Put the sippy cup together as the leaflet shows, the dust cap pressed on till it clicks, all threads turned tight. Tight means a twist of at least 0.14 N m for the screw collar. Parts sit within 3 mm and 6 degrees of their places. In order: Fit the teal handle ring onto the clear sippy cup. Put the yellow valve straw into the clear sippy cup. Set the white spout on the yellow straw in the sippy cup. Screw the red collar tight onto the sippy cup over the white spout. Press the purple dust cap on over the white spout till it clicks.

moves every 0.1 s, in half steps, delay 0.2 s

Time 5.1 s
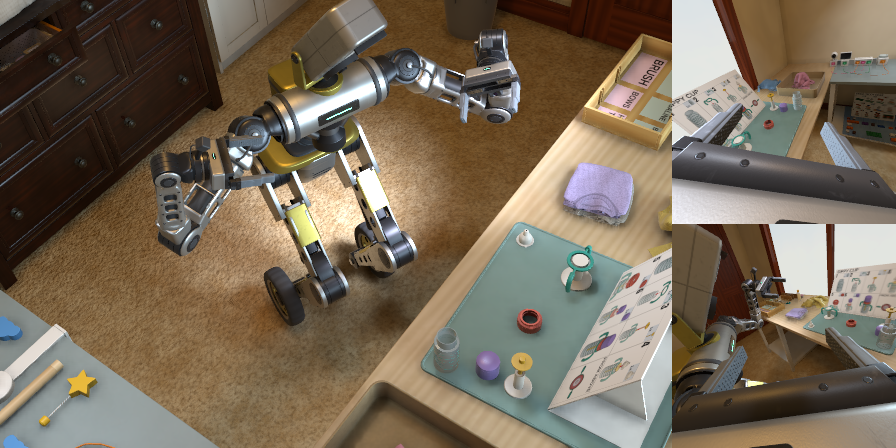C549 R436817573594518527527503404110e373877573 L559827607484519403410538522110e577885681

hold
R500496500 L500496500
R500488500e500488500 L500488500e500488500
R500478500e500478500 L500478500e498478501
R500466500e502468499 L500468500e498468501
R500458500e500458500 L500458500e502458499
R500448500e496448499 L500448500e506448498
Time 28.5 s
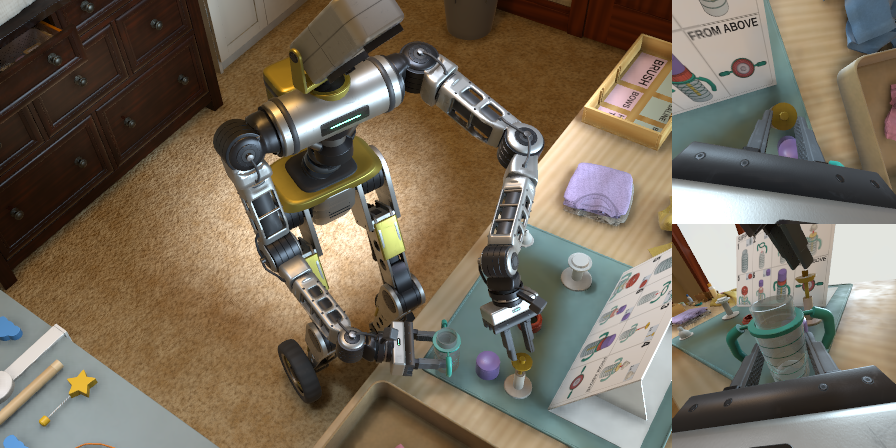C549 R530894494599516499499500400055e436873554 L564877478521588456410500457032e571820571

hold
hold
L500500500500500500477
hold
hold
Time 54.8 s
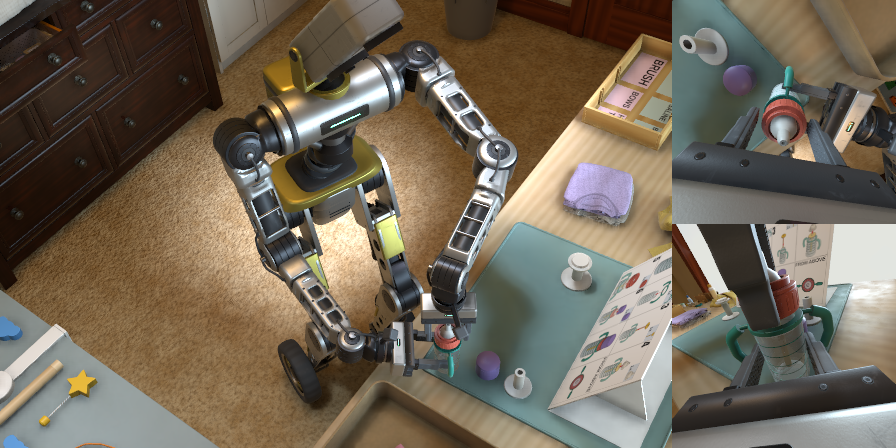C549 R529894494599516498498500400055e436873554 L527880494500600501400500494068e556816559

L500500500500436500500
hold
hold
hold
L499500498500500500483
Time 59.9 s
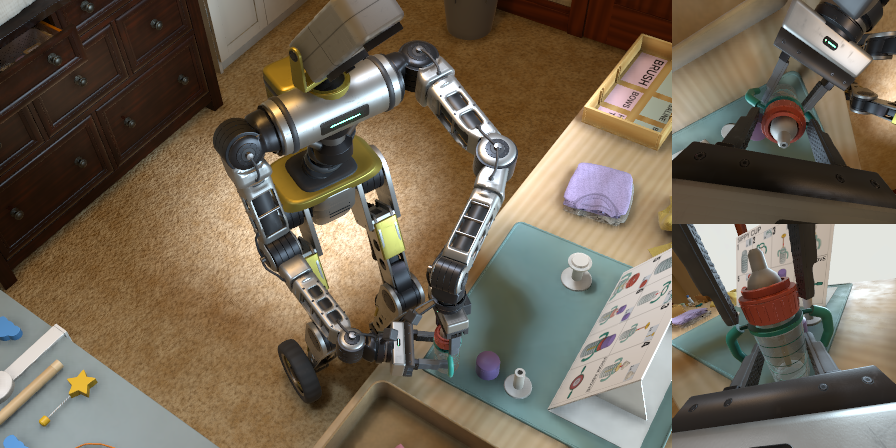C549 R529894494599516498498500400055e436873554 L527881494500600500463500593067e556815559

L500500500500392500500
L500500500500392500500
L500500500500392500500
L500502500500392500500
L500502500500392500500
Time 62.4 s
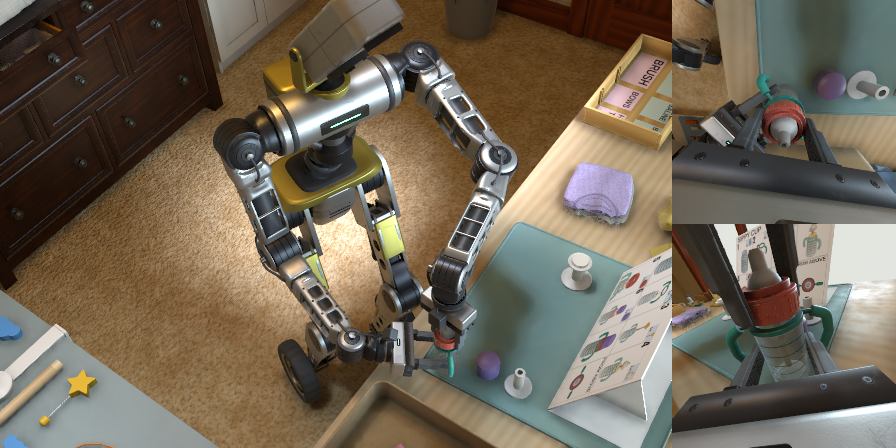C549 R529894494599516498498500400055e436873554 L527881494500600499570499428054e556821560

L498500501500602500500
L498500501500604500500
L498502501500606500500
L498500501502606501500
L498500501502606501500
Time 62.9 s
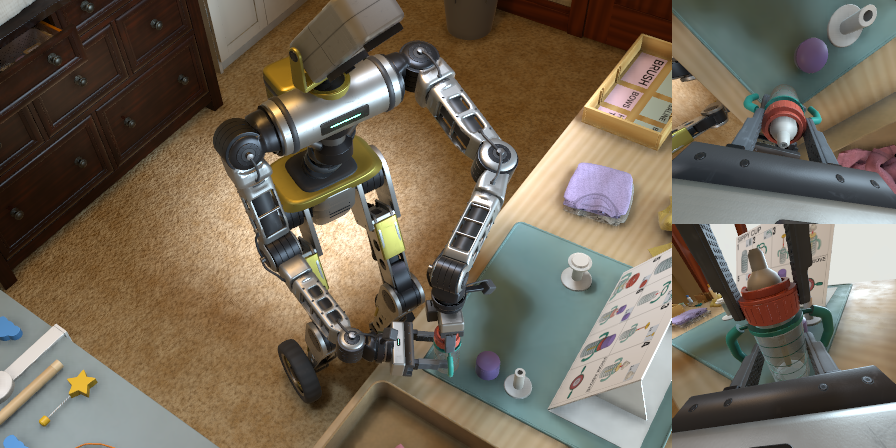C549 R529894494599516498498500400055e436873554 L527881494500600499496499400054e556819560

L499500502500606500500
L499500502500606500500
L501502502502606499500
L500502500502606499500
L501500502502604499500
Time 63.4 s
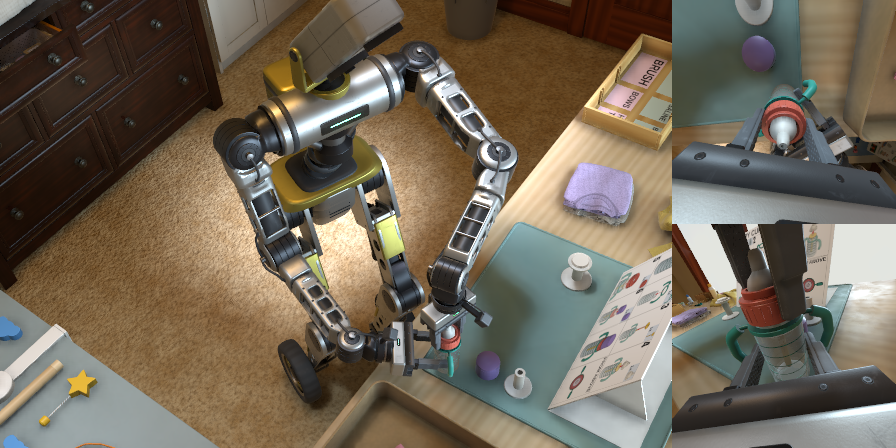C549 R529894494599516498498500400055e436873554 L527881494500600500414500449054e556817559

L501500502500604500500
L501500502500606500500
L501500502502606499500
L500502500502600499500
L500500500502564499504
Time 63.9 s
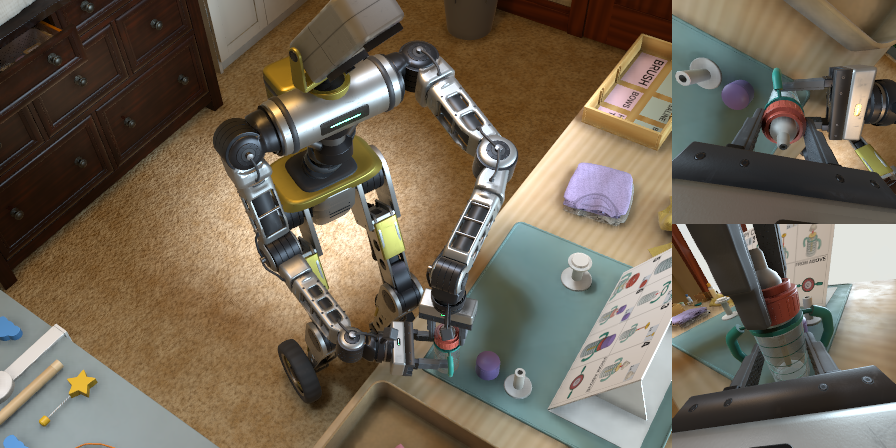C549 R529894494599516498498500400055e436873554 L527881494500600500410500543054e556816559

hold
L498500501
hold
hold
hold
L500500500501502502516
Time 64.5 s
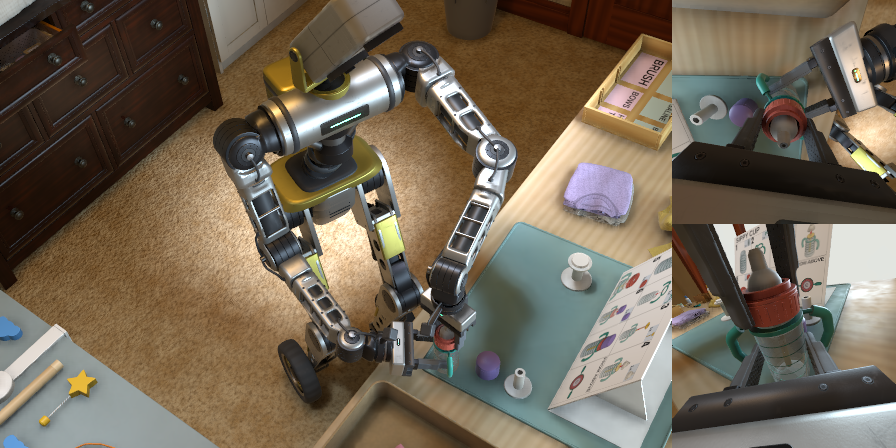C549 R529894494599516497497500400055e436873555 L527881494501600501431500573054e556815559

hold
L502500499500502500500
hold
L500486500
L500462500
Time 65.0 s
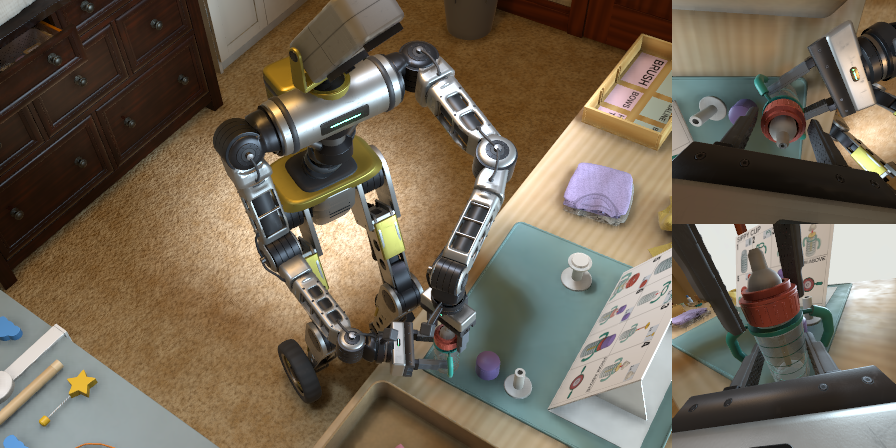C549 R529894494599516498498500400055e436873554 L527881494500600501432500574070e556815559

L502442499498498501500
L502434499
L513442503495492503500
L531464508487482507500
L549492512482474511500
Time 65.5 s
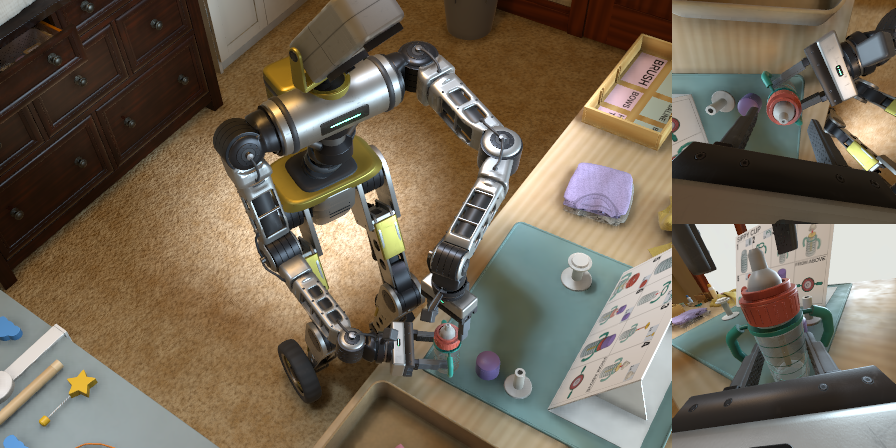C549 R529894494599516498498500400055e436873554 L527868494500600499431501573070e558810559

L557512512480470511500
L557528512480470511500
L552538509480472511500
L547546504480472511500
L542552501480470511500
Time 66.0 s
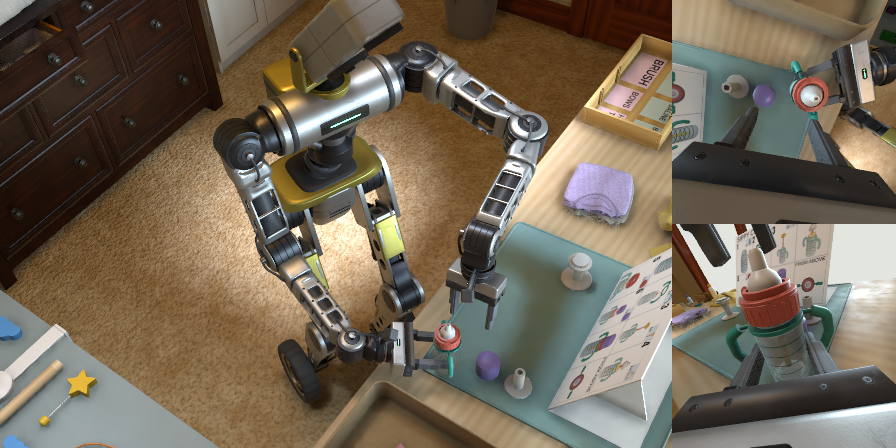C549 R529894494599516498498500400055e436873554 L541869497493598481415504553070e574811572

L534556497480470511500
L527560493480472511500
L516556490482476509500
L508544490486480508500
L502526493491488504500
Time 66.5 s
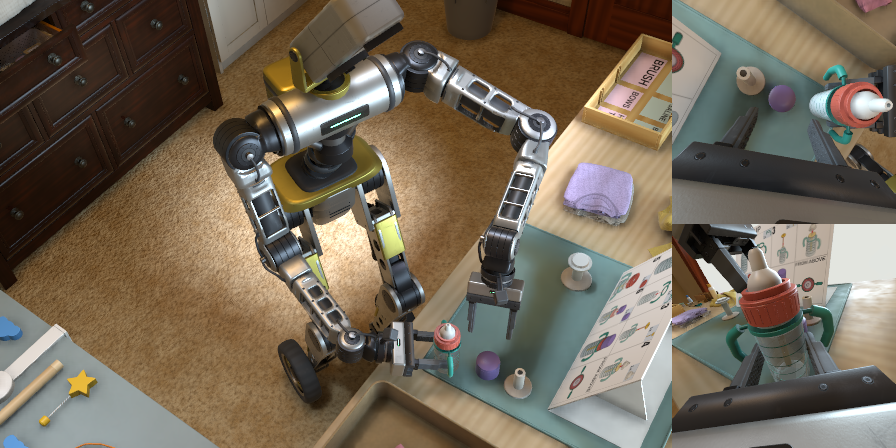C549 R529894494599516498498500400055e436873554 L551884496490592461404501527070e581821584

L501510496
hold
L500500500500500500500
hold
L499510496
L496526486
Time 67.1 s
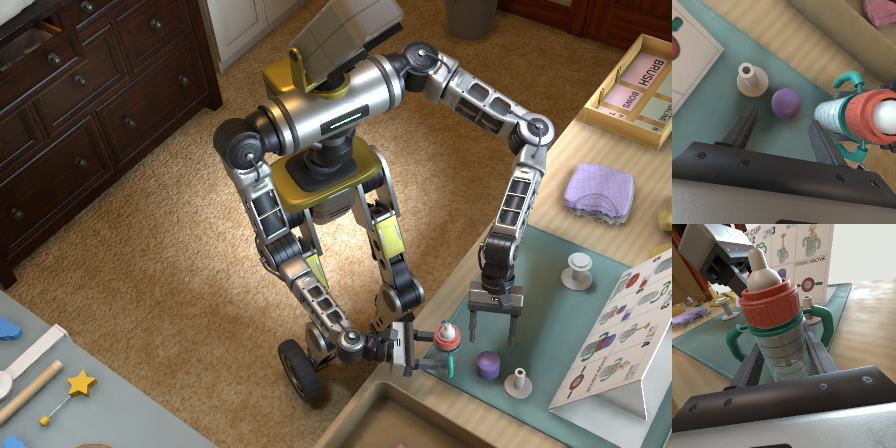C549 R529894494599516498498500400055e436873554 L551889495491589455402500520070e580825586

L492540477
L491548473
L493546475
L497540480
L498528486
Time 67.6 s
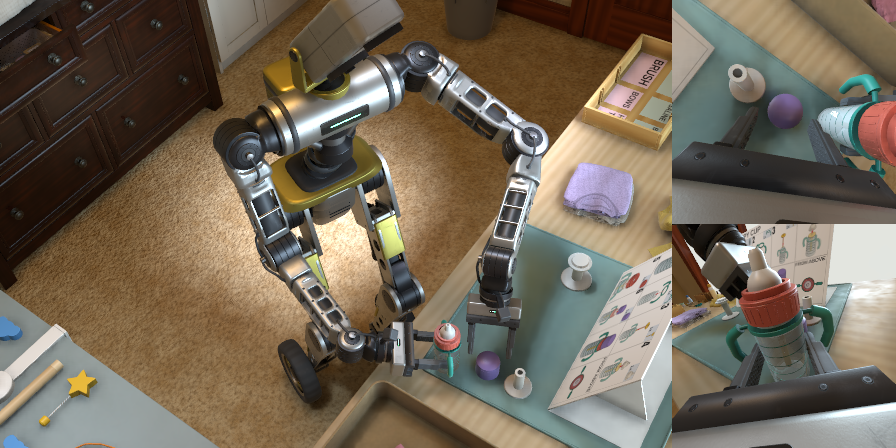C549 R529894494599516498498500400055e436873554 L550897491491589455402500520070e576829582

L498512494
hold
hold
hold
L500500500500500500473
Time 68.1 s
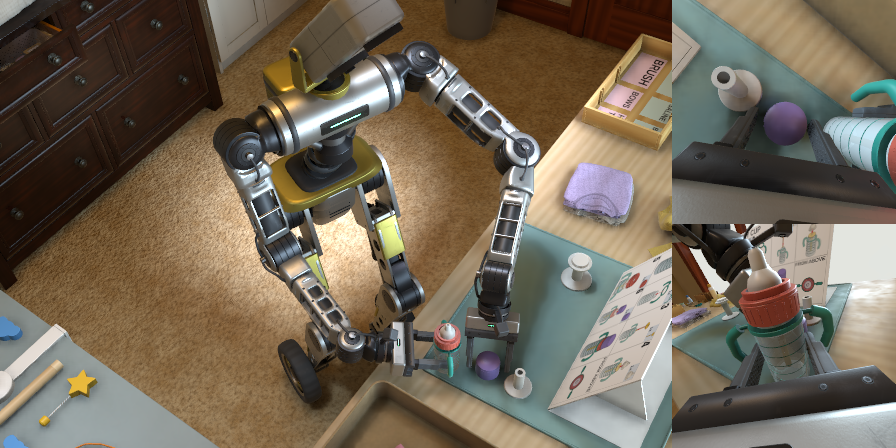C549 R529894494599516498498500400055e436873554 L549903488491589455402500520070e572832579

hold
hold
hold
L502488499
L500464500
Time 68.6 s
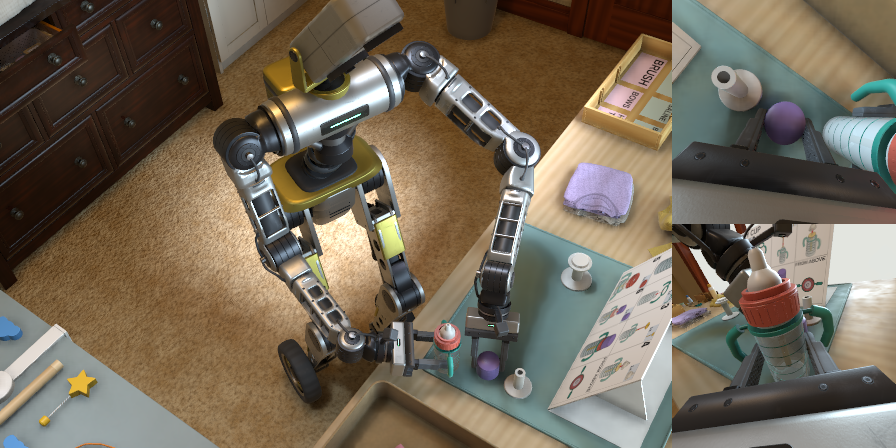C549 R529894494599516498498500400055e436873554 L549903488491589455402500520049e572832579

L498436501500500500493
L494414500
L488404501500500500504
L480402503
L470404506
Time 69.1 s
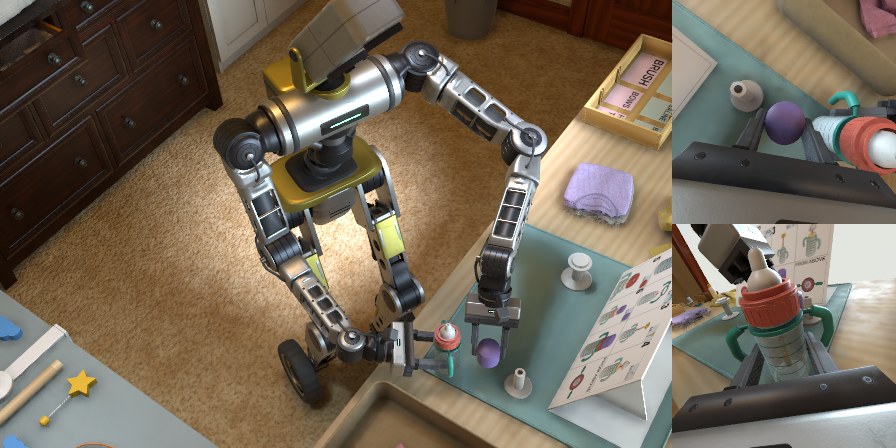C549 R529894494599516498498500400055e436873554 L548887488491589455402500520048e576827580

L459410509
L445424512
L429440514
L431468514
L447502510
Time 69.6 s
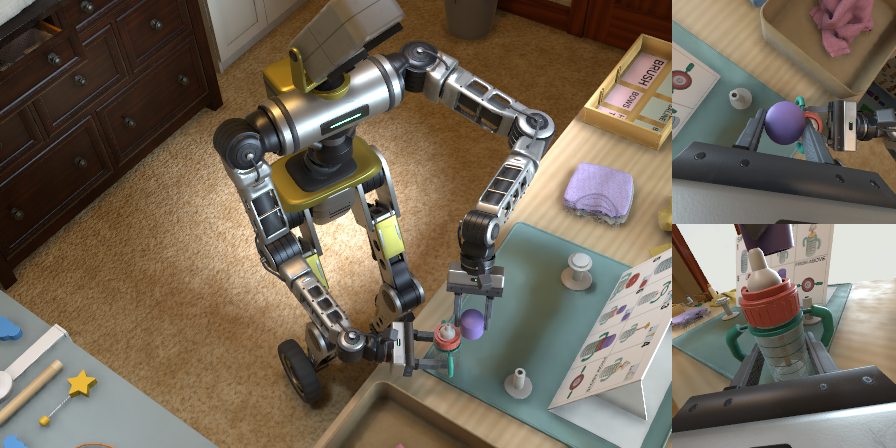C549 R529894494599516498498500400055e436873554 L537864491491589455402500520048e578816578

L469530506
L486544504501500502500
L498536501
L500518500
hold
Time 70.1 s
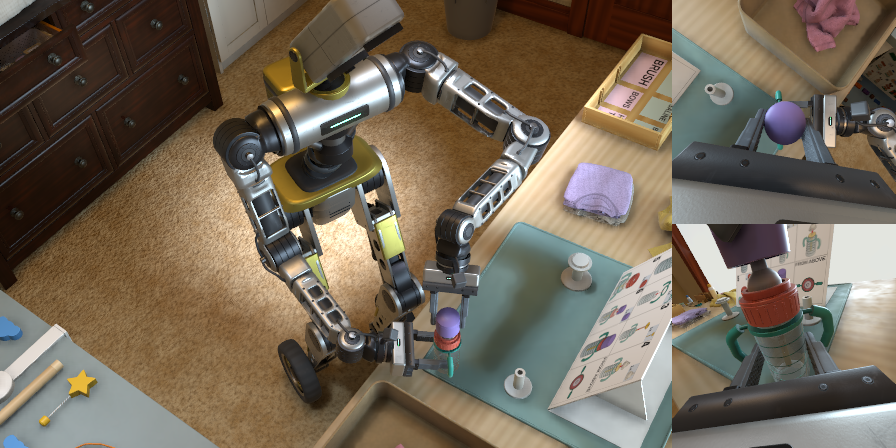C549 R529894494599516498498500400055e436873554 L527868493491589455402500520049e575818575

L500502500500500500490
hold
hold
hold
L499504496510500497500
L497510495517500495500
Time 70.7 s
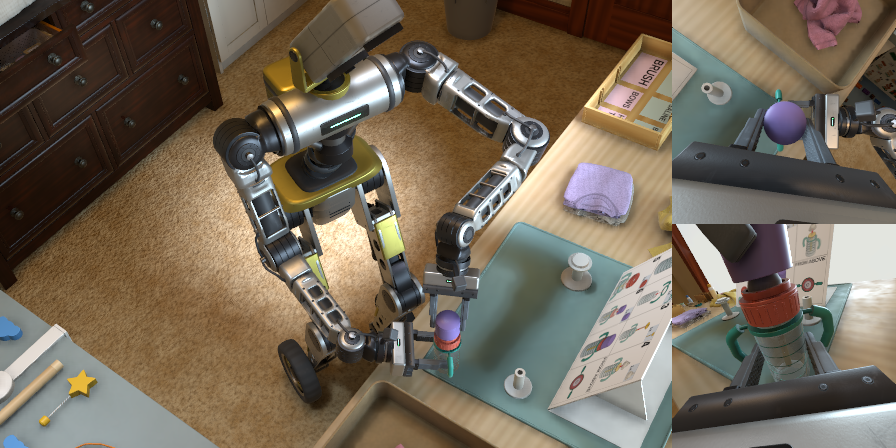C549 R529894494599516498498500400055e436873554 L527869493491589455402500520050e575819575

L497512495517500495500
L499512498512500499500
L503508505
L503504510500500500500
L503504510492500500500
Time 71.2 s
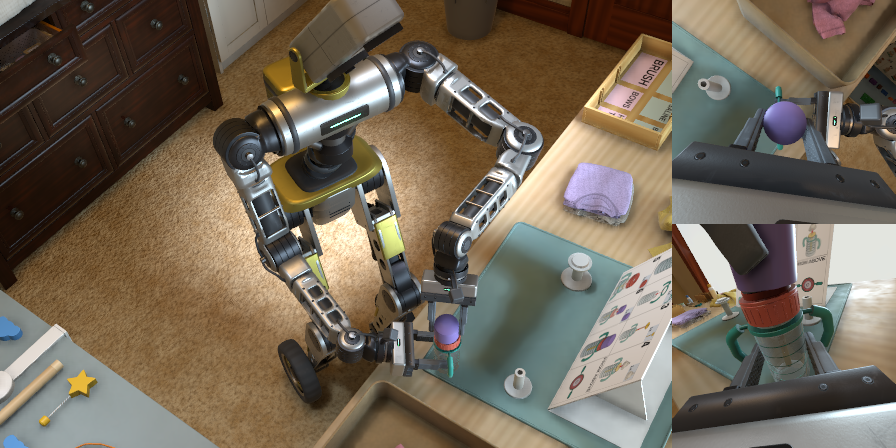C549 R529894494599516498498500400055e436873554 L526871492493594465402500520051e571818570

L502504506485500504500
L501506502486498504500
L500506500492494502500
L499506498
hold
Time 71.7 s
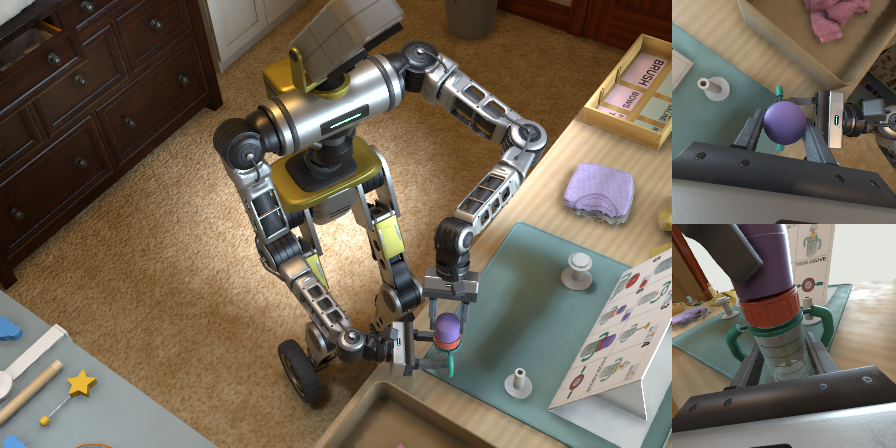C549 R530894494599516498498500400055e436873554 L527872493491590457402500519051e574820575

hold
L501510502
L501516502
L501522502
L501528502
hold
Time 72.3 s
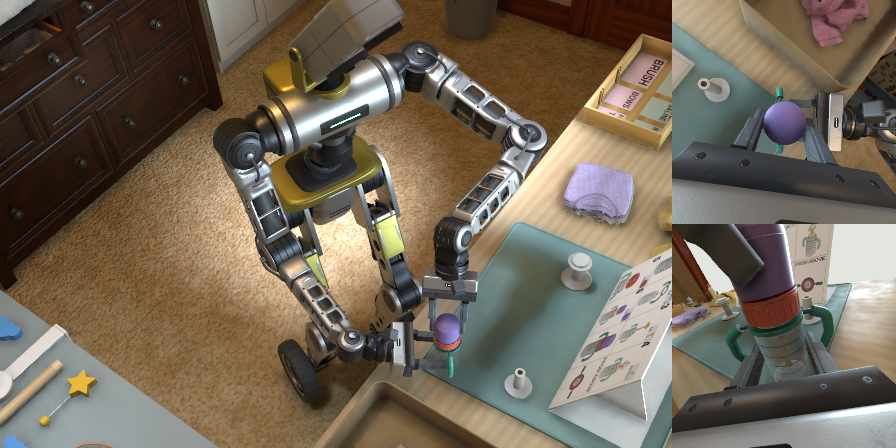C549 R529894494599516498498500400055e436873554 L527872493492589455402500518051e574821575

L501526502
L501518502
L501508502
L501500502
L501494502
hold
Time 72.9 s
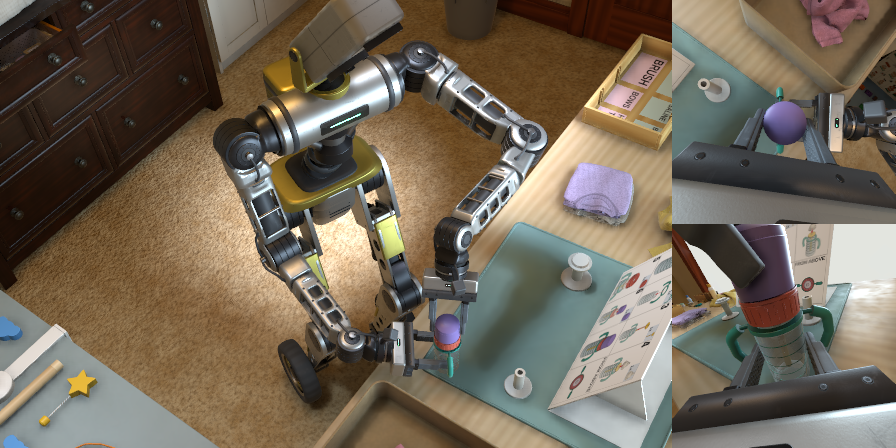C549 R529894494599516498498500400055e436873554 L527872493492589455402500518051e574821575

hold
hold
L500478500e503482497
L500466500
R498508499 L498468501
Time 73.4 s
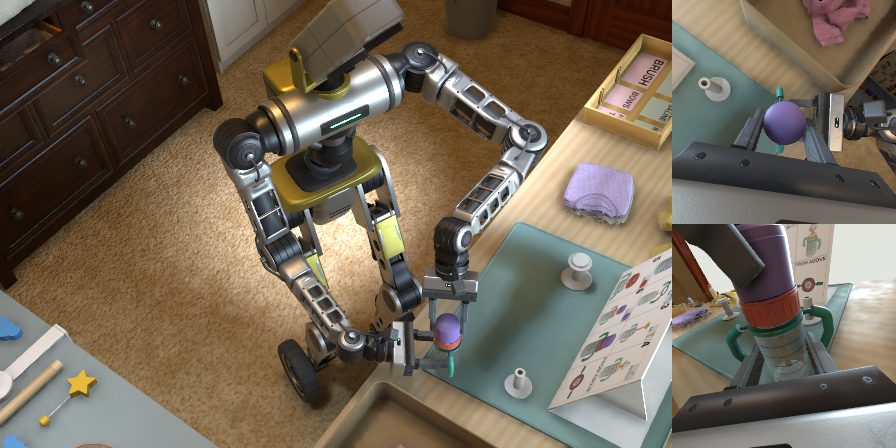C549 R530894494599516499498500400055e436873554 L527872493492589456401500517051e574820575

hold
hold
hold
L500504500500500500500
L500504500
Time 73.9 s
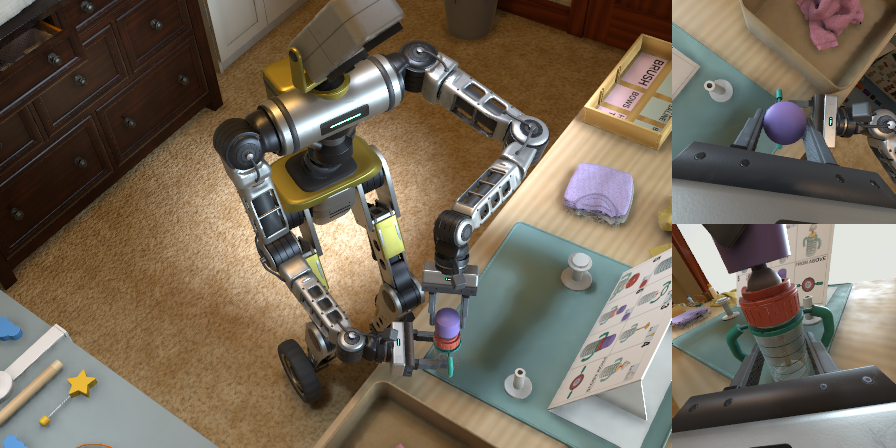C549 R529894494599516499498500400055e436873554 L527867493492590456402500517051e575817575

L500506500504500499500
L499510498512500499500
L499512496520500497500
L499514496522500496500
L499514496518500497500
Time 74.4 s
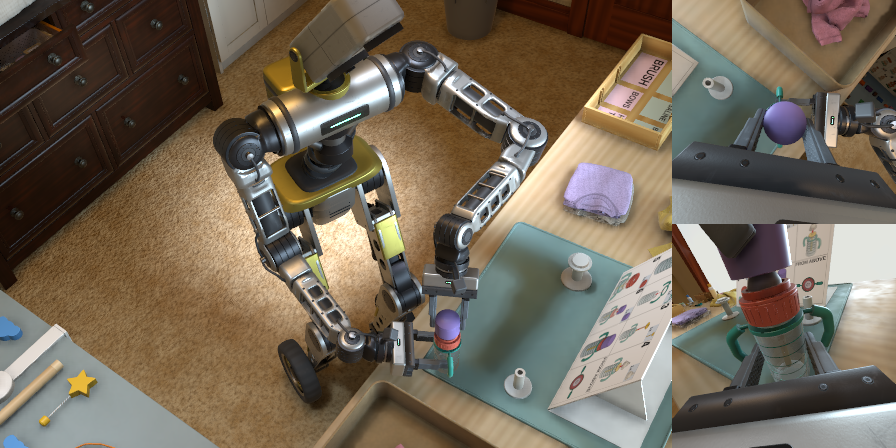C549 R529894494599516499498500400055e436873554 L527869493493592462402499517051e574817573

L499512498512500499500
L501510502508500498500
L500506508
L501506512496500501500
L503506510488500503500
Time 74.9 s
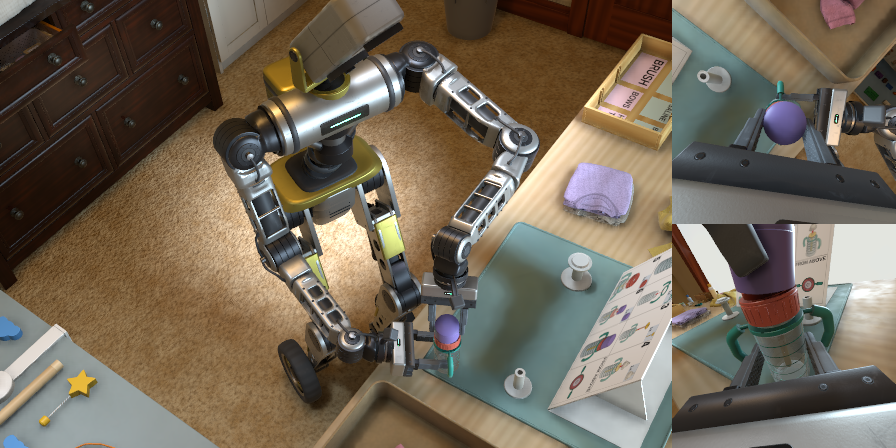C549 R530894494599516498498500400055e436873554 L527871492495596473402500517051e568816568

L502508508486500504500
L501510504488500503500
L499510502494500502500
L499508502498500501500
hold
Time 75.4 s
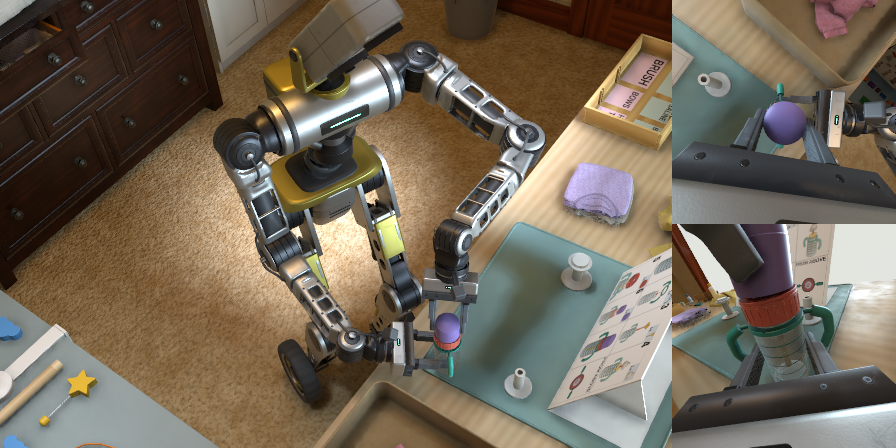C549 R529894494599516498498500400055e436873554 L527872493493592462402499518051e573818572

hold
L501514502
L501522502
L501528504
L501534504
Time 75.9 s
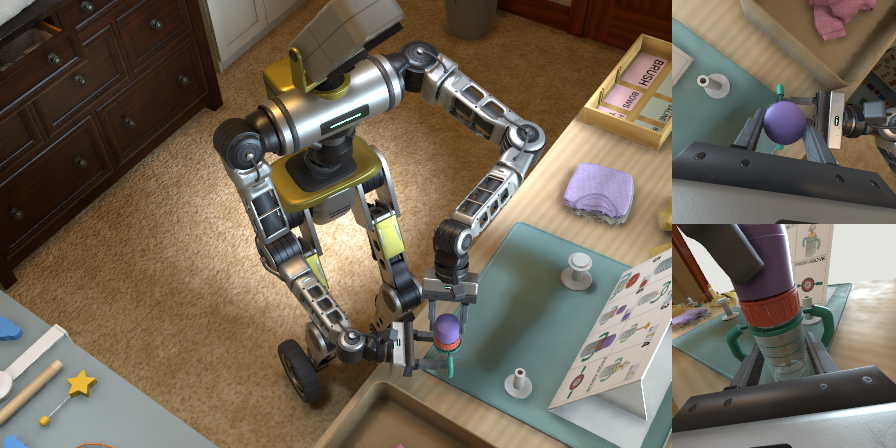C549 R529894494599516498498500400055e436873554 L527872493493592461402500518051e573819573

hold
hold
L499520504
L499508504
L499500504
L499494502
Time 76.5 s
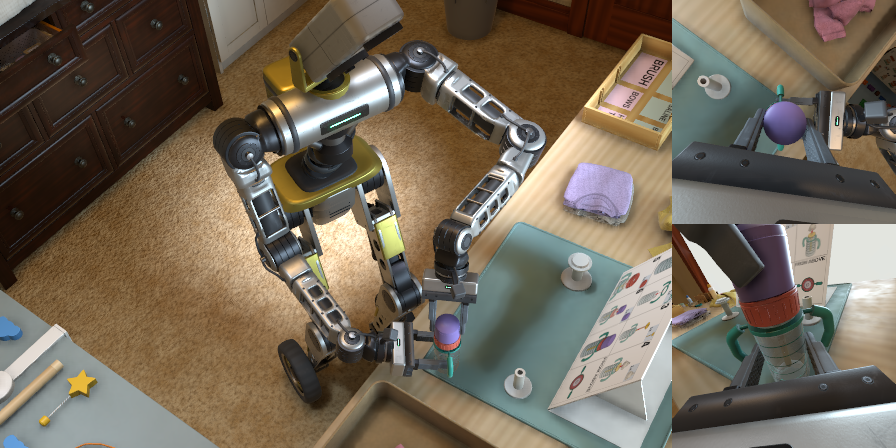C549 R529894494599516498498500400055e436873554 L527873493493591460402500518051e573819573

hold
L499494502
hold
hold
L498502501
L498506501
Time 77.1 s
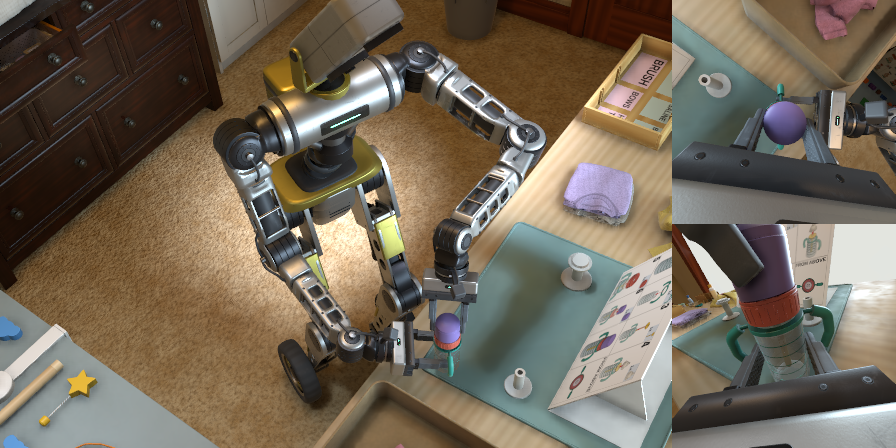C549 R530894494599516498498500400055e436873554 L527872493493592461402500517051e573819573

hold
hold
R502500499500500500513 L499502502502500501520
hold
hold
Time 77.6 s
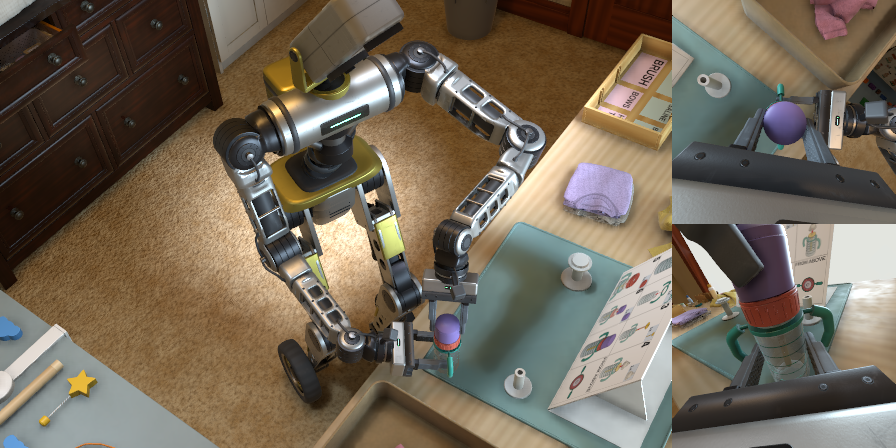C549 R529894494599516498498500400056e436873554 L527873493493592461402500517052e573819573

L502500499
R496500501 L502496499
R480500501 L500478500
R463502500 L500456500
R452500500 L501438504
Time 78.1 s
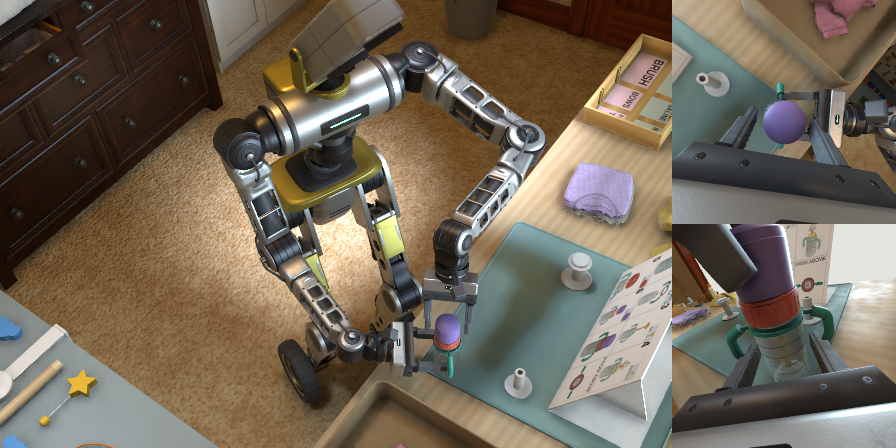C549 R529894494599516498498500400068e436873554 L527872494493592463402499517071e573819573

R451498501 L503430510
R444490500 L505420519
R438480502 L506418530
R428470500e453504519 L505430528
R424464501 L503450520
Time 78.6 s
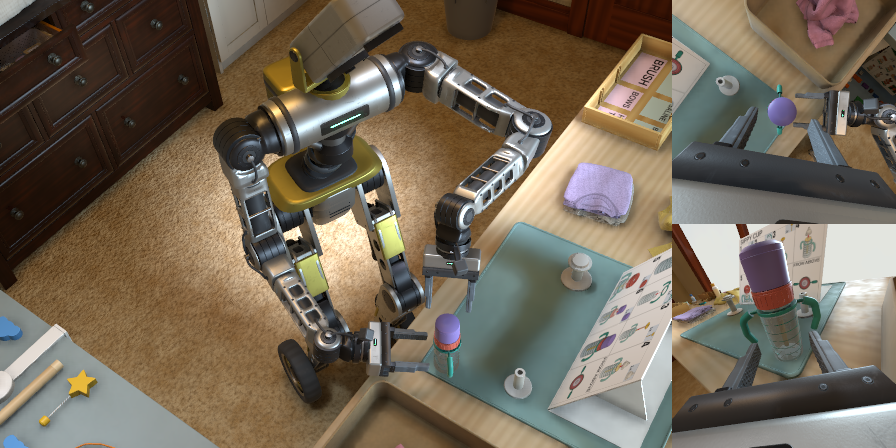C549 R515893494599516498498500400068e427874557 L528853497492592462402499517071e575811573

R434468501 L503474510
R452476500
R475488500
L500502500
hold
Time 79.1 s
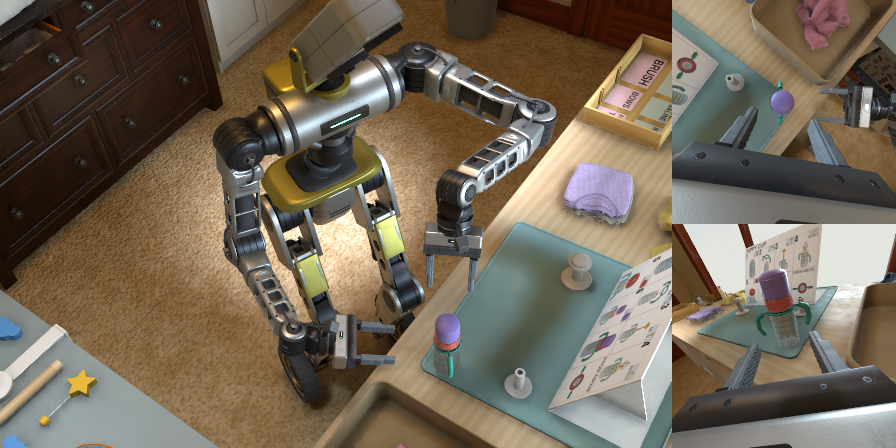C549 R498885495599516498498500400068e415875561 L528844500493592462402499517071e578806576

hold
hold
hold
hold
hold
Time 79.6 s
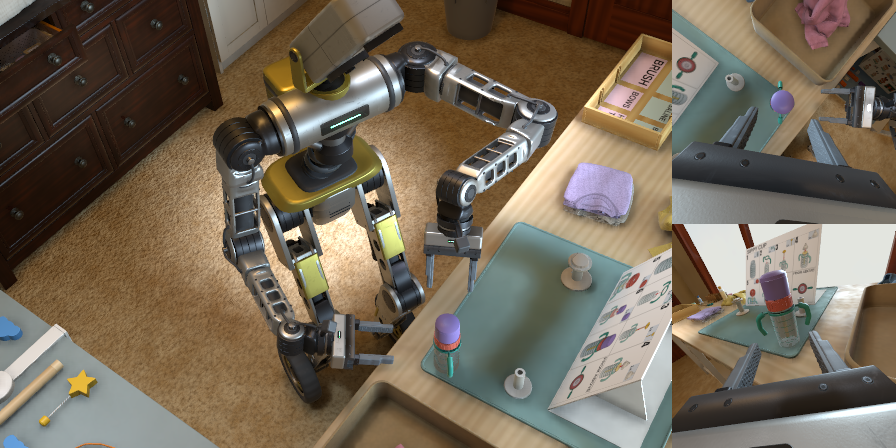C549 R498885495599516498498500400068e414874561 L528844500492592462402499517071e578806576

hold
hold
hold
hold
hold
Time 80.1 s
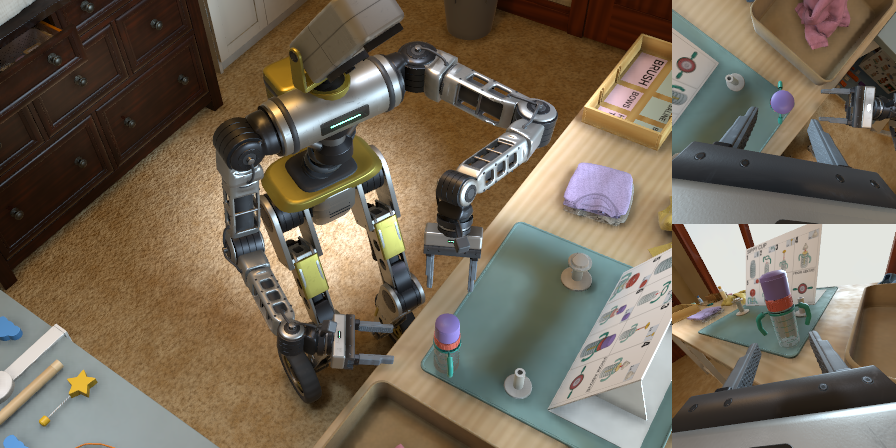C549 R498885495599516498498500400068e414874561 L528844500492592462402499517071e578806576

done
